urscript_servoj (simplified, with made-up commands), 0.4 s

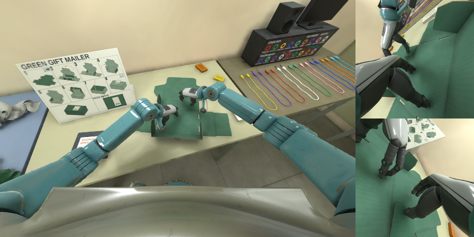R joints 54 22 -61 72 59 -37 -23, 594 -52 32, 25 8 -97, 52 83 20, 45, tips 14 16 125, 21 74 125, 4 78 125. L joints 33 19 -47 99 26 -65 7, 475 41 16, 4 1 -100, -75 66 -3, 89, tips 14 7 124, 21 -97 127, 4 -96 125. Torso joints 322. Base. Head 0 57. Camera 130 0 565, 54 0 -84, 0 -100 0
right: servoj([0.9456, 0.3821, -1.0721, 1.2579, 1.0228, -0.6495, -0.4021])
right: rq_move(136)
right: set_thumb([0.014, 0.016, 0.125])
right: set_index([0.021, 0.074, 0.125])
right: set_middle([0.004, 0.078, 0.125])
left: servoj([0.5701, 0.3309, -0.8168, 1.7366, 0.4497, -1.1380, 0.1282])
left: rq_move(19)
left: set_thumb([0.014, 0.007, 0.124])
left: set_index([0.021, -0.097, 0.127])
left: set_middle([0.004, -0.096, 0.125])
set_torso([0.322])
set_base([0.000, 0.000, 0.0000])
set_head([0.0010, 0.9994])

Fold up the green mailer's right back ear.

right: servoj([0.9449, 0.3791, -1.0720, 1.2481, 1.0329, -0.6419, -0.4144])
right: rq_move(168)
right: set_thumb([0.015, 0.019, 0.124])
right: set_middle([0.004, 0.074, 0.125])
left: servoj([0.5469, 0.3395, -0.8187, 1.7188, 0.4441, -1.0870, 0.1171])
left: rq_move(59)
left: set_thumb([0.015, -0.004, 0.126])
left: set_index([0.021, -0.098, 0.126])
left: set_middle([0.004, -0.096, 0.126])
set_base([0.000, 0.000, 0.0001])
